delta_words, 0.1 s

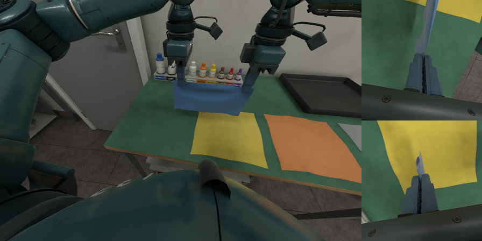R 198 209 315, 0 100 0, -19 0 -98, 2. L 2 209 351, 1 100 -2, -20 -2 -98, 2. Base. Head 12 49. Camera 389, 0 75 66, 100 0 0

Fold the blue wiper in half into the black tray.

R right 1 close 2 L right 0 tipaway 0 close 1 B502486499 E501500
